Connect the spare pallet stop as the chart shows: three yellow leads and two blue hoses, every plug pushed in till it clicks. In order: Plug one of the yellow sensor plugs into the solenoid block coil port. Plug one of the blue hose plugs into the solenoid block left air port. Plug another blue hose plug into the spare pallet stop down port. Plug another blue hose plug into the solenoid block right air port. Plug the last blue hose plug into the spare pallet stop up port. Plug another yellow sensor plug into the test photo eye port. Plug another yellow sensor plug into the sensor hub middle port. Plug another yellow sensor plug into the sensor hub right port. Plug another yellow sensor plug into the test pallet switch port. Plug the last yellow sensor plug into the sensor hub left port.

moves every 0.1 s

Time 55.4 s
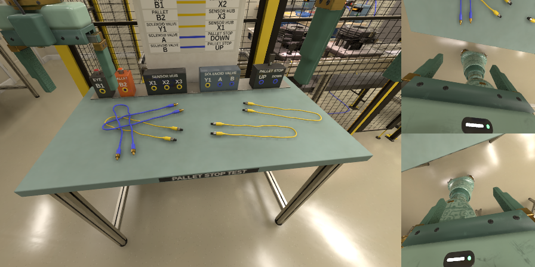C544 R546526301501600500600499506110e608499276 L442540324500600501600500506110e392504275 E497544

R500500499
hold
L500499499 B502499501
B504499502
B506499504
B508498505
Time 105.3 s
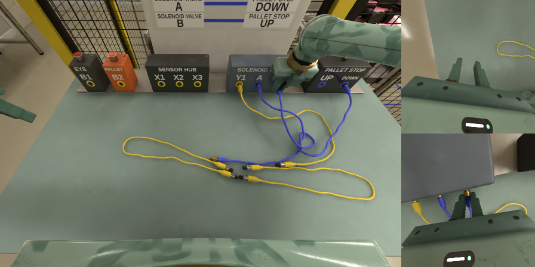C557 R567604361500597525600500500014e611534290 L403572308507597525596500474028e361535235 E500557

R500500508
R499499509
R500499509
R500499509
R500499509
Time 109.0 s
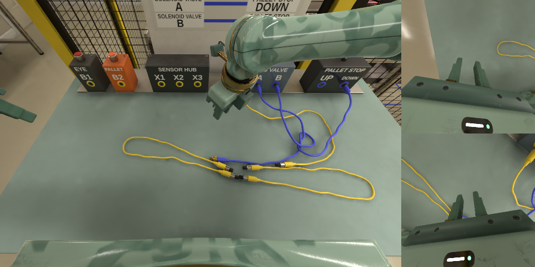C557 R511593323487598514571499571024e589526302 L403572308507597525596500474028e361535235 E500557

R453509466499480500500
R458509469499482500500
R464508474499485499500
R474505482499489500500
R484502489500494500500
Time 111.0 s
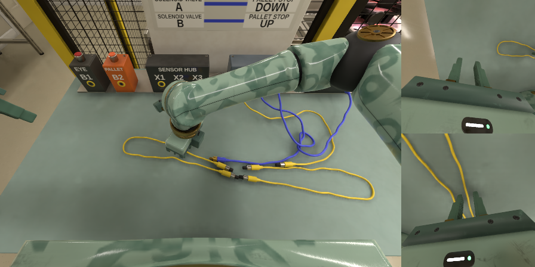C557 R489615307492600504544500590016e562540309 L403572308507597525596500474028e361535235 E500557

hold
R500502498500500500500
R499501499
R495500501500501500500
R489499506500502501500
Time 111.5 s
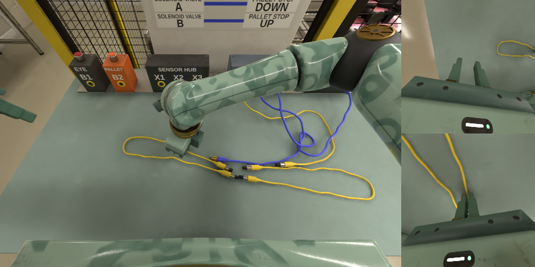C557 R488615307492600504544500590004e561539309 L403572308507597525596500474028e361535235 E500557

R481496513500503500500
R477495518500504500500
R478496521500505501500
R479497523500506501500
R481499525501507501500
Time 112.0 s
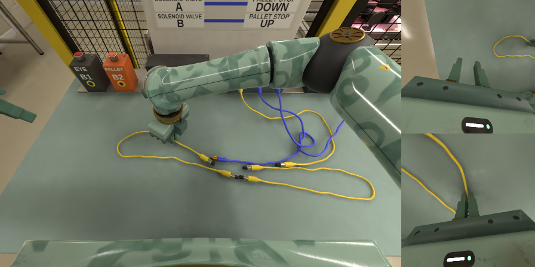C557 R477613317493600504551501586004e551540308 L403572308507597525596500474028e361535235 E500557

R483501526501507500500
R488502521501505500500
R492502514501504501524
R497500507
hold
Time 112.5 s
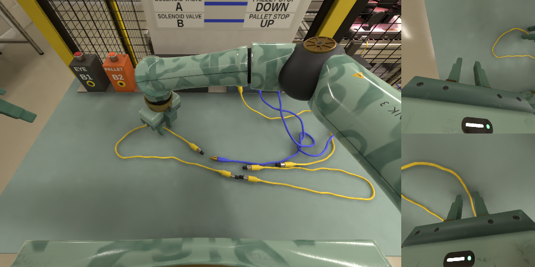C557 R471614327493600505559500581028e544543307 L403572308507597525596500474028e361535235 E500557

hold
R500499500
R500494500
R501486499
R505475496500498500500
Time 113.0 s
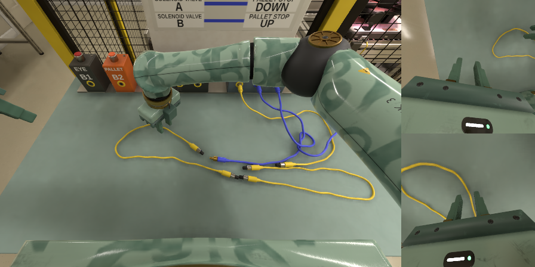C557 R471610326492600505558500581028e544541307 L403572308507597525596500474028e361535235 E500557

R513468491501496501500
R528473483502492502500
R542484476502487503500
R549491471502485504500
R550494470501485505500
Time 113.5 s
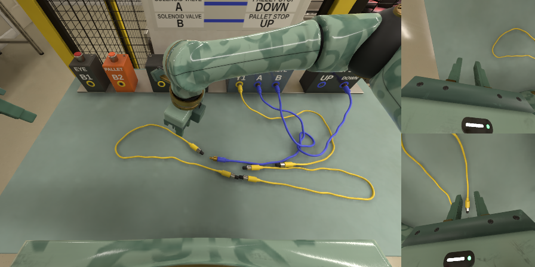C557 R490600315485599508541499591028e566533308 L403572308507597525596500474028e361535235 E500557

R550495469501485505500
R549495469501485504500
R544496472501486504500
R537497476500488503500
R527498482500491502500
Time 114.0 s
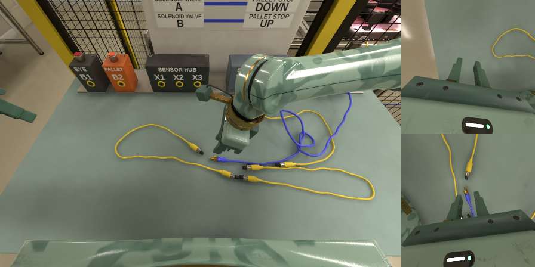C557 R513597301475597505518499598028e596535300 L403572308507597525596500474028e361535235 E500557

R517499489499494501500
R508500495
hold
R500500499500500500500
hold
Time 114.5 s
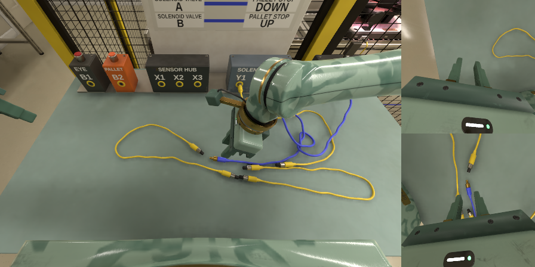C557 R516597299474597504514500599028e602536297 L403572308507597525596500474028e361535235 E500557

hold
R500504500
R499510500
R498520500500501500500
R497528500
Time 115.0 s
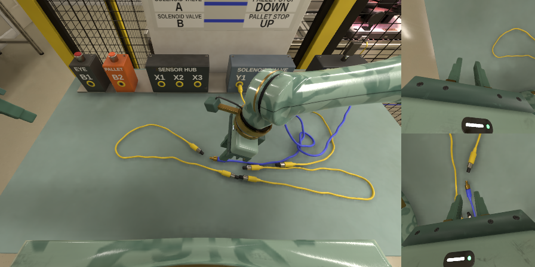C557 R515603299474597504515500599028e601539297 L403572308507597525596500474028e361535235 E500557

R498529500500501500500
R499525500
R500519500
R500512500
R500506500
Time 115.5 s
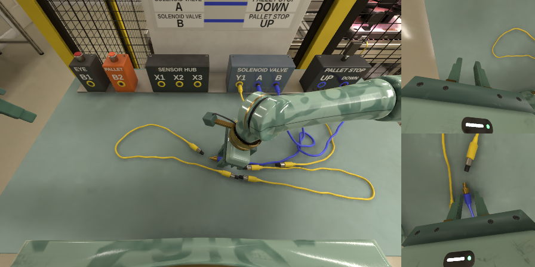C557 R514614299474597504515500599028e600548297 L403572308507597525596500474028e361535235 E500557

R500501500501501500472
hold
R500501499500500500500
hold
R501500500
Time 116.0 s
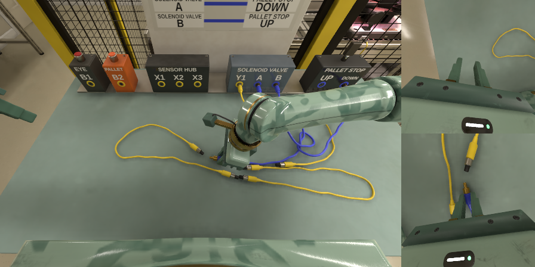C557 R514614299474597504516500599013e600548297 L403572308507597525596500474028e361535235 E500557

R500494500
R500485500
R501471500
R504460502500502500500
R516461514500507500500
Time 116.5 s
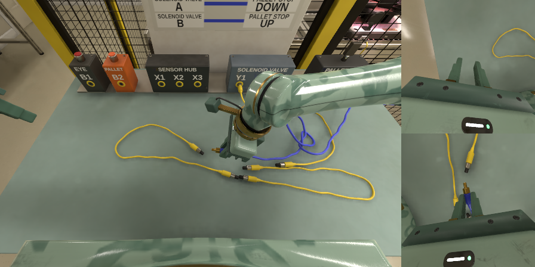C557 R516601301474596505519499598013e601540297 L403572308507597525596500474028e361535235 E500557

R530468526499513500500
R540481535499518500500
R545493540500520500500
R546499542500521500500
R546499540500521500500
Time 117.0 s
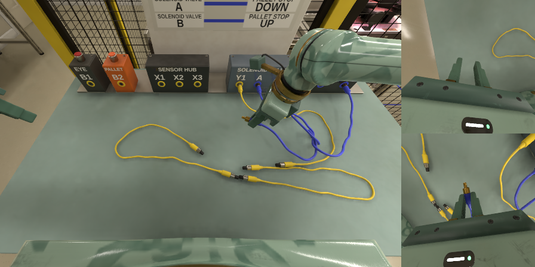C557 R539594321477597512551501586013e616534285 L403572308507597525596500474028e361535235 E500557

R549499538501522499500
R551499536501523499500
R554500532501524500500
R556500528500525500500
R558499522500526500500
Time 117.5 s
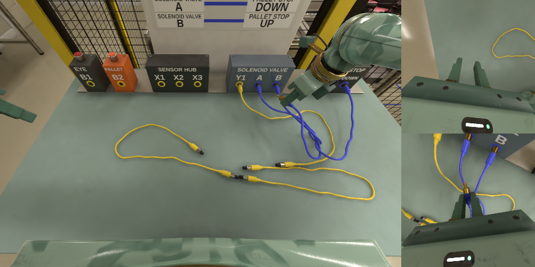C557 R568595338485597521583501555013e624535275 L403572308507597525596500474028e361535235 E500557

R560499518500527499500
R561499512500527499500
R560500508500526499500
R555503509501524500500
R547508512501521500500
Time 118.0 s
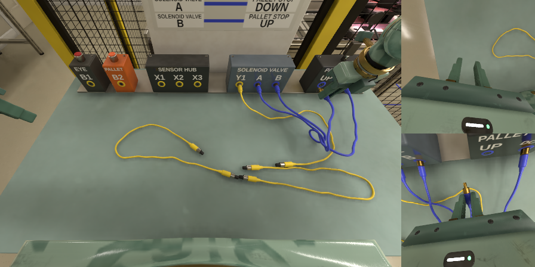C557 R599596345497597526600501510013e630536265 L403572308507597525596500474028e361535235 E500557

R531515517500514499500
R516520520500507499500
R505518518
R500512512
R499506506
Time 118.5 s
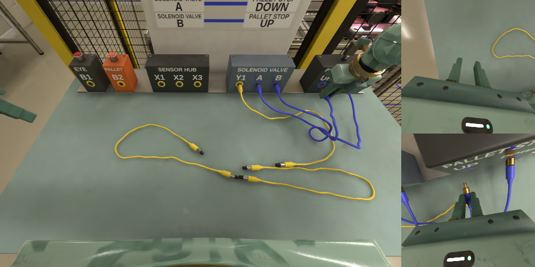C557 R606604353500597526600500500013e627539270 L403572308507597525596500474028e361535235 E500557

hold
hold
hold
R502500501
R505500504
R505499506e498497503
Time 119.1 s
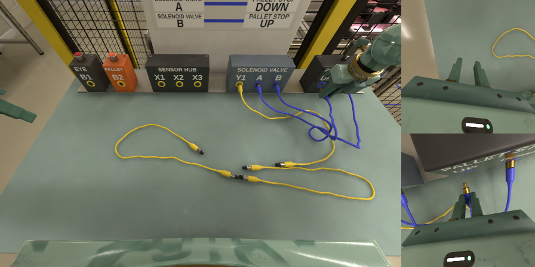C557 R607604354500597526600500500013e627539271 L403572308507597525596500474028e361535235 E500557

R505499506e498496503
R505499505
R503499505
R501500505
R501500506
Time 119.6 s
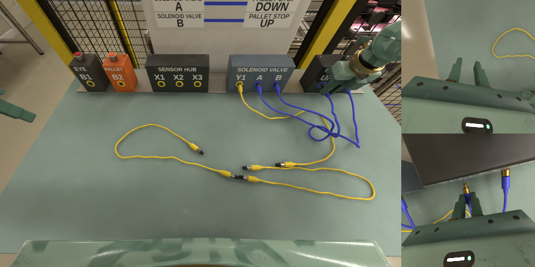C557 R609604357500597526600500500013e625538274 L403572308507597525596500474028e361535235 E500557

R500499506
R500499507
R500499507
R499499508
R499499509501500500500
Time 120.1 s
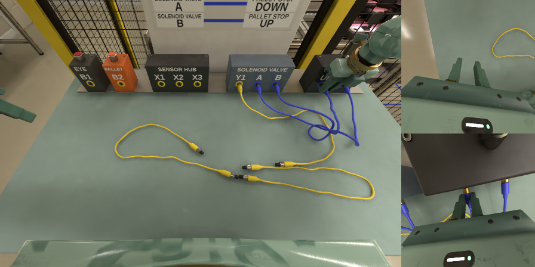C557 R609604360500597525600500500013e623538277 L403572308507597525596500474028e361535235 E500557

R499499509
hold
hold
R500500510
R500500511
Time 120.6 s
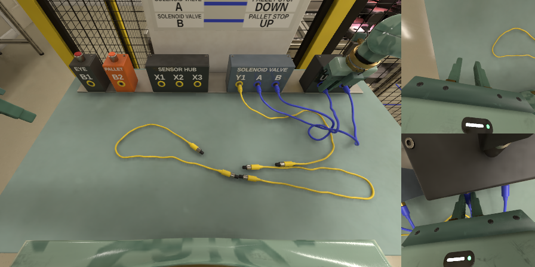C557 R609604362500597524600500500013e622539279 L403572308507597525596500474028e361535235 E500557

hold
hold
R500500503
R500500499
R499500498
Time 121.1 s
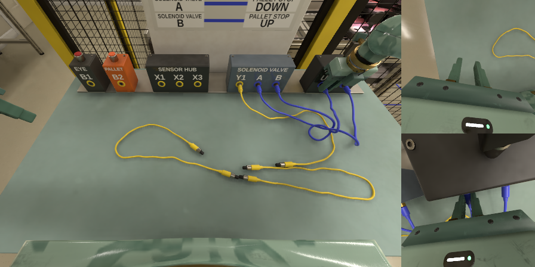C557 R609604361500597525600500500013e623539277 L403572308507597525596500474028e361535235 E500557

hold
hold
R499500499500500500515
hold
R500499499
